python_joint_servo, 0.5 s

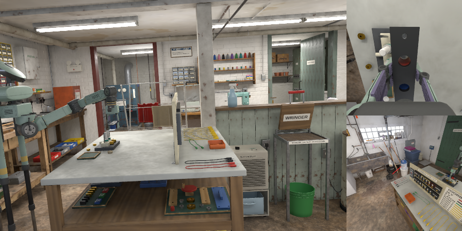R joints -40 110 81 72 74 104 59, 813 15 1011, 1 1 -100, 100 -9 1, 41. Torso joints 616. Base. Camera 1144 -1888 1316, 5 99 -13, 100 -6 -6
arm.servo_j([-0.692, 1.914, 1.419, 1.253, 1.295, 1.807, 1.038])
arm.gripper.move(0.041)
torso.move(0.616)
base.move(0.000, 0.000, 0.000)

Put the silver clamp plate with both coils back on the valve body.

arm.servo_j([-0.842, 1.918, 1.353, 1.497, 1.232, 1.802, 0.924])
arm.gripper.move(0.033)
